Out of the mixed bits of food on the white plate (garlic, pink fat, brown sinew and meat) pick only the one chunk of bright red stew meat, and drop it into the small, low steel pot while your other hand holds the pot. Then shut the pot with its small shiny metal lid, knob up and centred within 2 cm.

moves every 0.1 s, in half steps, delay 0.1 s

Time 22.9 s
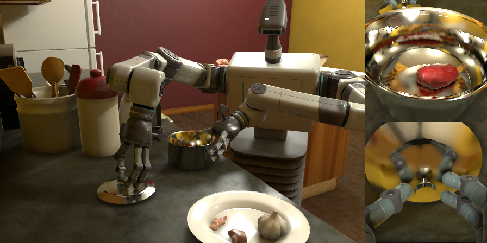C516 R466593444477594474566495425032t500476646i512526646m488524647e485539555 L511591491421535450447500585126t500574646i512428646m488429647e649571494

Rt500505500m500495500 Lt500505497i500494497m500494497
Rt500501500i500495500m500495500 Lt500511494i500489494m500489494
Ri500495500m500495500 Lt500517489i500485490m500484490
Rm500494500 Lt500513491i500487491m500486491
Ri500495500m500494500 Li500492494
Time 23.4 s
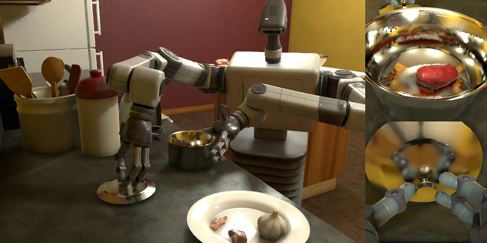C516 R466593444477594473566495425024t500479646i512522647m488517647e485539555 L511591492420535450447500585126t500585640i512418642m488419642e649571494

Ri500495500m500494500 Lt500502498
Ri500495500m500499500
Ri500495500m500500499
Ri500495500
Ri500495500
Ri500494500
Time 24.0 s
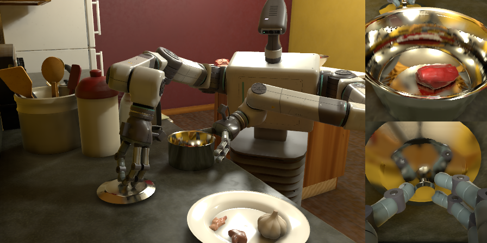C516 R466593444477594473566495425021t500478646i512517647m488514647e485539555 L512591492420535450447500585126t500592635i512410636m488410636e649571494

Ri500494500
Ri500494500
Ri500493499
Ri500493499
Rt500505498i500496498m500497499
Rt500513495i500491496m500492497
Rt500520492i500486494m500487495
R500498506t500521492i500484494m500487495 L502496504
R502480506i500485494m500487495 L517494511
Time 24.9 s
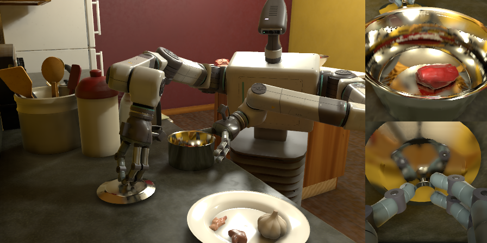C516 R466593444477594473566495425016t500480645i512512646m488512646e485539555 L512591491420535450447500585126t500592635i512410636m488410636e649571494

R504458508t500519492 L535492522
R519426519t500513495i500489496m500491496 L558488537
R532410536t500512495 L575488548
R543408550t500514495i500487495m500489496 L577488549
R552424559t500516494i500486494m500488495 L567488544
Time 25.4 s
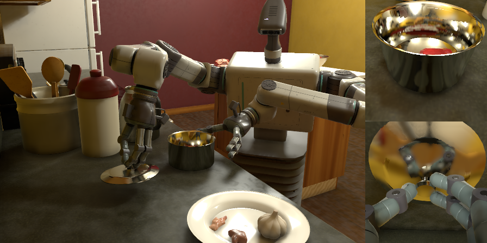C516 R469579448476593473566495425014t500481645i512512647m488511646e484531559 L523590499420535450447500585126t500592635i512410636m488410636e658571494

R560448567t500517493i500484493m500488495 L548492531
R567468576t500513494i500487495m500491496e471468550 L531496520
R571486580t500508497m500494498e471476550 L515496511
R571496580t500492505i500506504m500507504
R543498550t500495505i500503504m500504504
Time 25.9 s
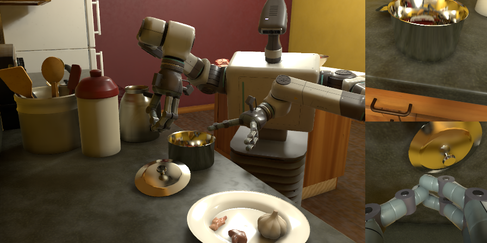C516 R486567467476593473566495425000t500494640i512501643m488502642e477518574 L535588506420535450447500585126t500592635i512410636m488410636e667571495

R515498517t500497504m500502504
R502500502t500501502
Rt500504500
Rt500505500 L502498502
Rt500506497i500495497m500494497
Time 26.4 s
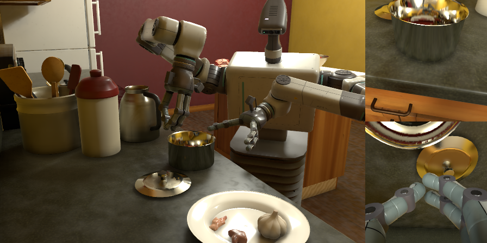C516 R492567473476593474566496425000t500490646i512504647m488505647e475516578 L535588506420535450447500585126t500592635i512410636m488410636e666570495

Rt500512494i500490495m500489495
Rt500517490i500486492m500485492
Rt500511495i500491496m500491496
Rt500507496i500494497m500494497
R502498498502500500500t500496500i500505501m500505500 L500496502
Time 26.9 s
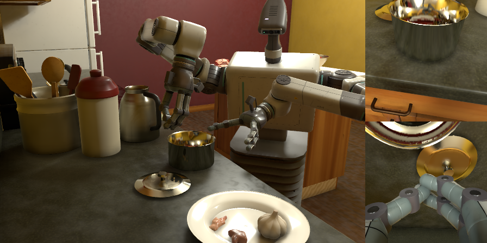C516 R492567473476594474566496425000t500496644i512501645m488501645e475516578 L535588506420535450447500585126t500592635i512410636m488410636e667571495

R500500492504500498500t500481502i500520502m500516501
R499502484506500496500t500477502i500526502m500521501
R499504478508500494500t500478501i500523501m500523501
R498506472510500491500t500488500i500513500
R498508468511500491500t500495500
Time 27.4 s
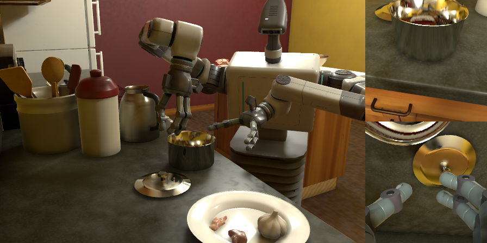C516 R491568468480596479566497425034t500473645i512525647m488522646e478518573 L535588506421535450447500585126t500592635i512410636m488410636e666570495

R496510466511500491500
R496512466511500489500
R496514466513500489500
R496518466511498491500
R498526468506498496500
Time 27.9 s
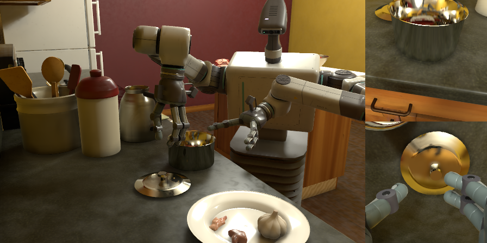C516 R490573458490599491566500425041t500470646i512528647m488528646e487527559 L535588506421535450447500585126t500592635i512410636m488410636e666570495

R496532474502500498500
R495538484
R495542490
R498542496
R498538500
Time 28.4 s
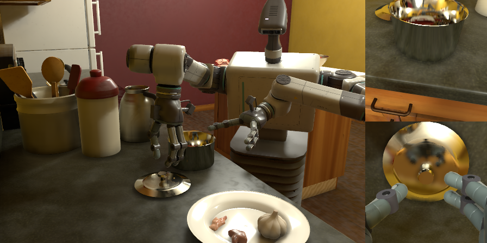C516 R489583452492599493566500425042t500470646i512528647m488528646e494536551 L535588506420535450447500585126t500592635i512410636m488410636e666570495

R498532502
R498526502
R498522504
R500518504
R500512504
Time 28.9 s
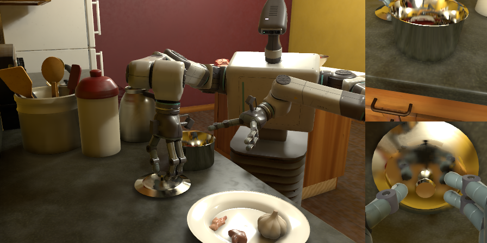C516 R488592451492599493566500425042t500470646i512528647m488528646e492539550 L535588506420535450447500585126t500592635i512410636m488410636e666570495

R500506504
hold
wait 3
R500498506
hold
hold
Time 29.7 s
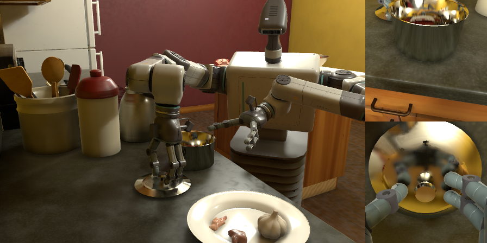C516 R488593451492599493566500425041t500470646i512528647m488528646e491540551 L535588506420535450447500585126t500592635i512410636m488410636e666570495

Rt500502500i500498500m500499500
Rt500505500i500495500m500495500
Rt500505500
Rt500505500i500495500
Rt500505500i500495500m500496500
Rt500505500i500495500m500496500
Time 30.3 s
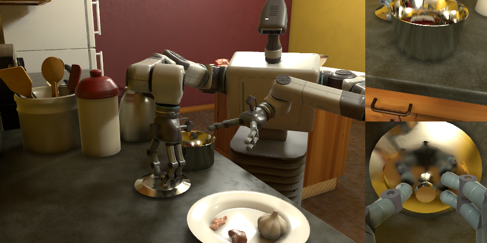C516 R488593452492599493566500425032t500476646i512525647m488524646e491540551 L535588506420535450447500585126t500592635i512410636m488410636e666570495

Rt500505500i500495500m500496500
Rt500505500i500495500m500496500
Rt500501500i500495500m500496500
Ri500495500m500496500
Ri500495500m500496500
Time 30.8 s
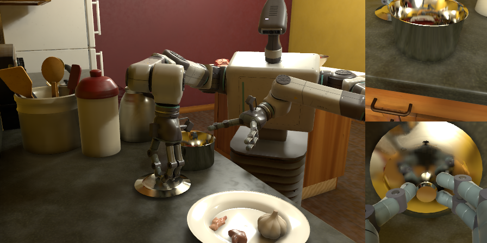C516 R488593452492599493566500425022t500480646i512519647m488518646e491540551 L535588506420535450447500585126t500592635i512410636m488410636e666570495

Ri500495500m500496500
Ri500495500m500495500
Ri500495500m500501500
Ri500495500m500501500
Ri500495500
Ri500495500
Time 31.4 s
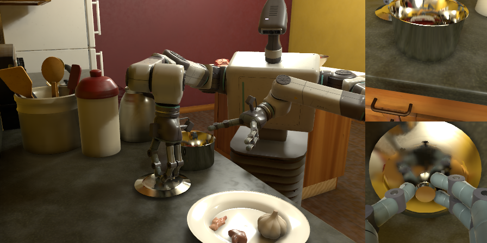C516 R488593452492599493566500425019t500479646i512512647m488516647e491540551 L535588506420535450447500585126t500592635i512410636m488410636e666570495

Rt500504499i500498499m500497499
Rt500512496i500493497m500492497
Rt500519493i500488495m500487495
Rt500520491i500486494m500486494
R500482504m500485494
R500460506t500519492
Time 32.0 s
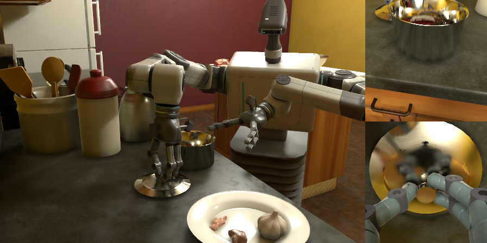C516 R488593452492599493566500425013t500482645i512510646m488514646e491540551 L535588506420535450447500585126t500592635i512410636m488410636e666570495

R502428506t500517493i500487495
R504404508m500487495
R514400525
R525414551
R530444570
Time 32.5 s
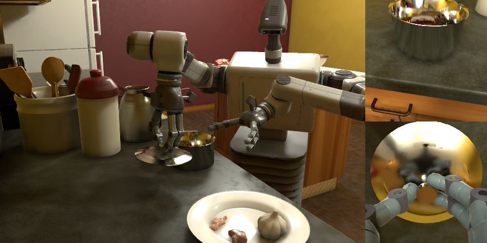C516 R489575453492599493566500425011t500483645i512509646m488513646e495533551 L535588506420535450447500585126t500592635i512410636m488410636e666570495

R537476582e444452561
R541496586
R546498593
R546500593
R545504587
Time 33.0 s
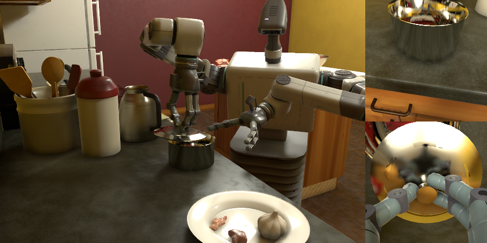C516 R501568477491599492566500425011t500483645i512509646m488513646e479520570 L535588506420535450447500585126t500592635i512410636m488410636e666571495

R534512568
R518524537
R509524515
R504514506
R502500502
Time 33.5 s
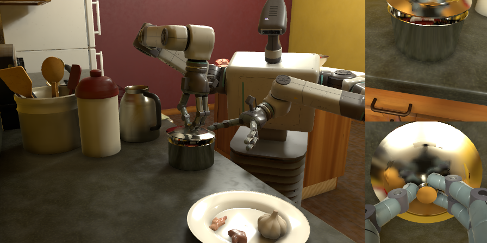C516 R507573489492599493566500425011t500483645i512509646m488513646e472519579 L535588506420535450447500585126t500592635i512410636m488410636e666571495

hold
hold
hold
hold
R502498500
hold
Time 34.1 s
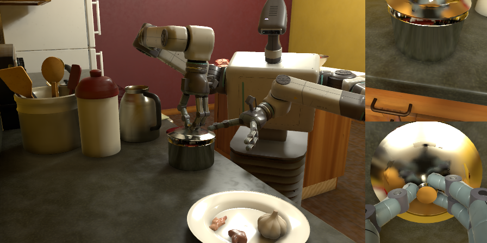C516 R507573489492599493566500425011t500483645i512509646m488513646e472519579 L535588506420535450447500585126t500592635i512410636m488410636e666571495

hold
hold
R500498502502500496500
R500500502504500492500
R498504502506500492500
R498504502506500492500
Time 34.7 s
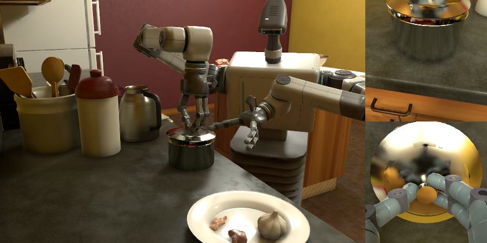C516 R507573489495600494566499425011t500483645i512509646m488513646e471520579 L535588506420535450447500585126t500592635i512410636m488410636e666571495

R500508502504500494500
R502510504
hold
hold
hold
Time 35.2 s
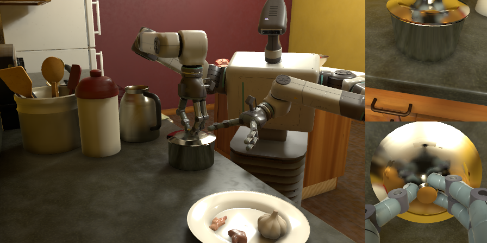C516 R507576489499600497566499425011t500483645i512510646m488513646e470522578 L535588506420535450447500585126t500592635i512410636m488410636e666571495

Rt500513495i500490496m500489496
Rt500504499i500496499m500496499
Rt500499500i500501500m500501500
Rt500499500m500501500
R500498502t500498500i500502500m500502500
R500494502t500498500i500502500m500502500
R500482502t500494500i500508500m500507500
R502462502t500487500i500519500m500514500
R504436506t500484500i500523500m500520499
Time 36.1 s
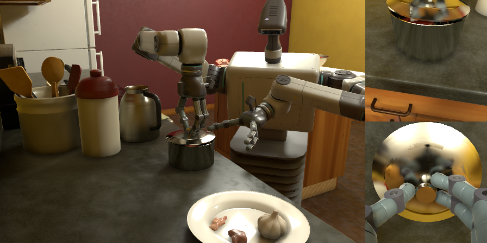C516 R507573489499600498566499425022t500478645i512515646m488519646e471522578 L535588506421535450447500585126t500592635i512410636m488410636e666571495

R505420514t500486500m500516500
R508420534t500493500i500510500m500509500e509470519
R509430554
R510448564
R510468562
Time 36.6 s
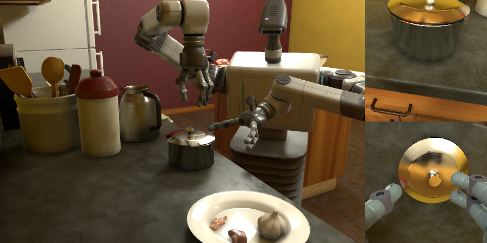C516 R508556496499600497566498425056t500463645i512535646m488535646e472515584 L535588506420535450447500585126t500592635i512410636m488410636e666570495

R509480548
R508488532
R505492516
R502496506500500500500
hold
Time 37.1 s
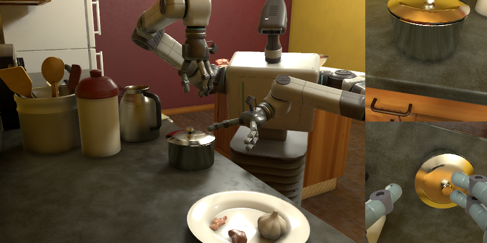C516 R510551507499600497566498425056t500463645i512536646m488536646e469513591 L535588506420535450447500585126t500592635i512410636m488410636e666571495

hold
hold
hold
hold
hold
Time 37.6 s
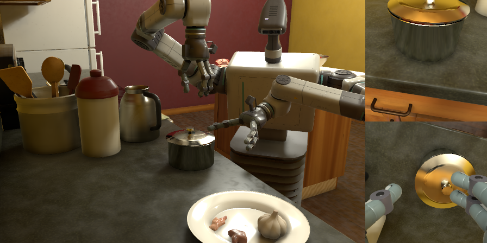C516 R510551507499600497566498425056t500463645i512536646m488536646e469513591 L535588506420535450447500585126t500592635i512410636m488410636e666570495

hold
hold
hold
hold
hold
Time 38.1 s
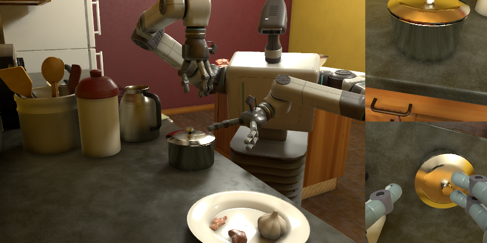C516 R510551507499600497566498425056t500463645i512536646m488536646e469513591 L535588506420535450447500585126t500592635i512410636m488410636e666570495

done
